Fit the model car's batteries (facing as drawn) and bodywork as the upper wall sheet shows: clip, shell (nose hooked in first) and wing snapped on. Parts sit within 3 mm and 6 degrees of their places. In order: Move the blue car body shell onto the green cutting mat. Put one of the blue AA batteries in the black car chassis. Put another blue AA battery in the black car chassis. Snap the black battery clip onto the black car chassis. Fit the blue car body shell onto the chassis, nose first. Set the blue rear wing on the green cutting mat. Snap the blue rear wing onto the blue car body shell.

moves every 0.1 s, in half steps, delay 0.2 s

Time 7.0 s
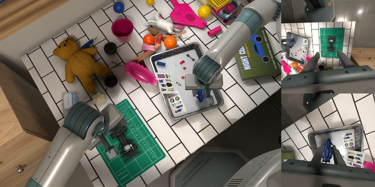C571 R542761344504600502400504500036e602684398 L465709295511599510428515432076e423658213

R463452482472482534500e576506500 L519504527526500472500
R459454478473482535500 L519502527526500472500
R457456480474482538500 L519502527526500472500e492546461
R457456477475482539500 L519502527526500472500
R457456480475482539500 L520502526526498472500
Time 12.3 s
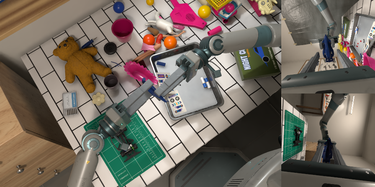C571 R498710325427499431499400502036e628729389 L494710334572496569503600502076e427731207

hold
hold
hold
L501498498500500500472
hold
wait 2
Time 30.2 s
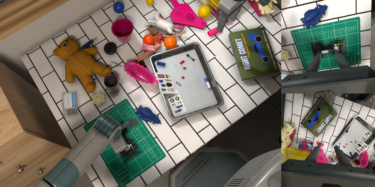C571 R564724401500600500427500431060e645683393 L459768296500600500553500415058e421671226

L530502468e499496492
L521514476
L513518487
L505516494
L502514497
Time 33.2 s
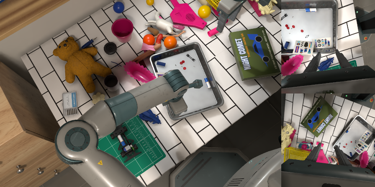C571 R564724401500600500427500431060e644683393 L514757330500600499541499409064e450663281

L600500577503508500500
L598498576503506500500
L595500573503506500500
L587502567503506500500
L568512552
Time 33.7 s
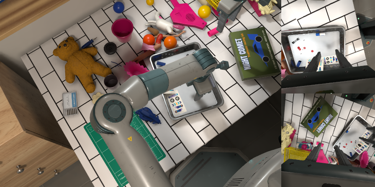C571 R564724401500600500427500431060e644683393 L536757347500600499536499407064e471666298

L546520535503504500500
L522516517
hold
L501500498
L500498497500500500500
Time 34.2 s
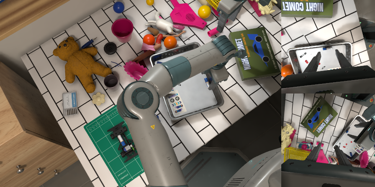C571 R564724401500600500427500431060e644683393 L550760358500600500532500405064e486671307

hold
hold
hold
hold
hold
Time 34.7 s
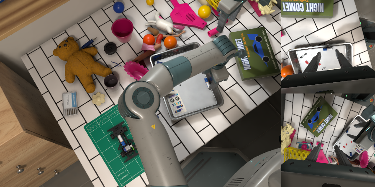C571 R564724401500600500427500431060e644683393 L551760358500600500532500405064e486671307

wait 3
L498518496
L498538496500502500500
L498548496
L500542497
L500532497
L502522497
L501512498
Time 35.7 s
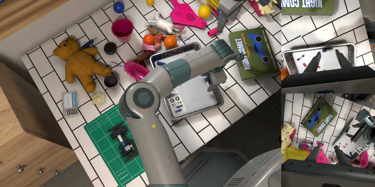C571 R564724401500600500427500431060e644683393 L550767358500600500532500405064e486676308

hold
L500500497
hold
hold
L500498497500500500460
L500498497500500500460
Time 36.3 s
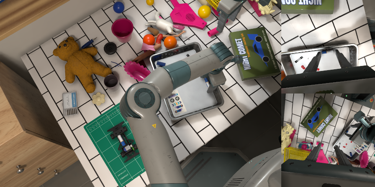C571 R564724401500600500427500431060e644683393 L550771358500600500531500405064e486678308

L500498497500500500460
L500498497500500500490
L500498497500500500490
L500498497500500500490
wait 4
L501474498
L498450496
L483426487502498501500e479450484
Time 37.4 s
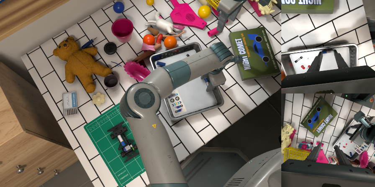C571 R564724401500600500427500431060e644683393 L550771358500600499531499405049e486678308

L462420474500494500500e462440474
L434440454500492500500e433450459
L412468437498492499500
L399490427500492500500
L395496427500492500500
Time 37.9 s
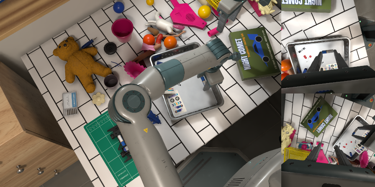C571 R564724401500600500427500431060e644683393 L543757353500600500535500406049e480667304

L395498427500492500500
L393500425497492500500
L393500425497492500500
L395500424497492500500e418492417
L396500425499494502500e422492412
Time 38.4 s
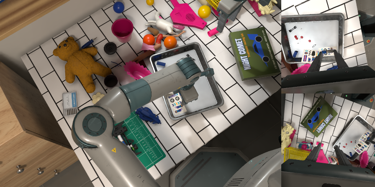C571 R564724401500600500427500431060e644683393 L519757337500600501540501408049e457664288

L395500427499494502500e425496407
L395500427500492500500e429500399
L393498425500492500500e434502396
L393498425500492500500e439504392
L395498427499492502500e445504392
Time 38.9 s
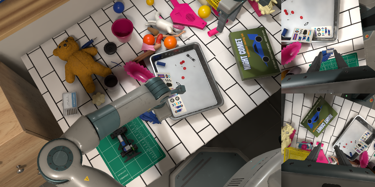C571 R564724401500600500427500431060e645683393 L496757321500600501545500411049e439663267

L395500427499492502500e450508388
L397502428499492502500e455510387
L403508430500492500500e463514391
L413518436500492500500
L439532455
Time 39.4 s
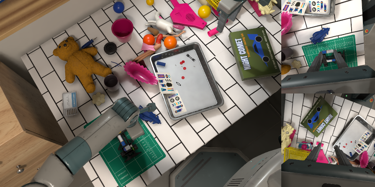C571 R564724401500600500427500431060e645683393 L472757306500600501551501414049e426664241

L466540476499496502500
L487532490
hold
hold
hold
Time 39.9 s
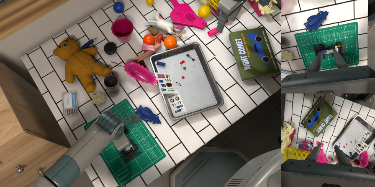C571 R564724401500600500427500431060e645683393 L462764298500600500554500416049e422669228

hold
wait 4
L500500500
hold
hold
hold
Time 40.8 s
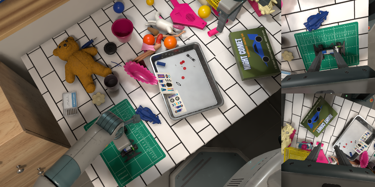C571 R564724401500600500427500431060e645683393 L462764298500600500554500416049e422669228

L502508497
L505518496500502500500
L505522496
L502516497
L500508497
hold
